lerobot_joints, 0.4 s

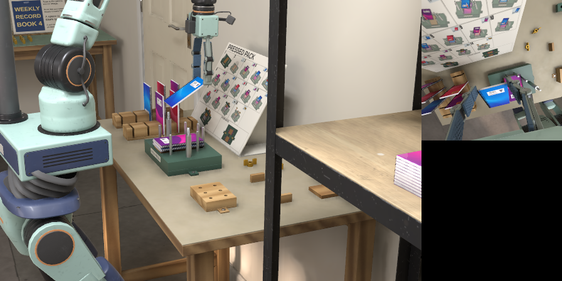R joints -20 27 2 92 0 63 29, 503 188 226, -3 1 -100, -13 -99 0, 78. Torso joints 361. Camera -421 -1491 662, 47 82 -32, 87 -49 0
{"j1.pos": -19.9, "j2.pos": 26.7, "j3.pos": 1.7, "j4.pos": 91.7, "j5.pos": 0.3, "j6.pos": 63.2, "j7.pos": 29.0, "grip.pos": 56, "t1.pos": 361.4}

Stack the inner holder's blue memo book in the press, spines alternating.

{"j1.pos": -11.9, "j2.pos": 35.1, "j3.pos": 2.5, "j4.pos": 87.0, "j5.pos": 5.5, "j6.pos": 75.5, "j7.pos": 19.7, "grip.pos": 52, "t1.pos": 361.3}
